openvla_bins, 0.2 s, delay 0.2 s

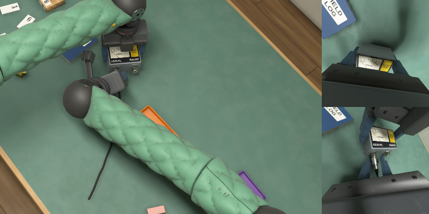R -114 -75 1313, 30 -27 92, 86 -33 -38, 28. L -102 -139 1346, -12 50 86, 98 -10 19, 85. Camera 1184, 13 -43 -89

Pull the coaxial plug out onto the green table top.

129 134 125 96 93 147 65 128 128 128 128 128 128 174
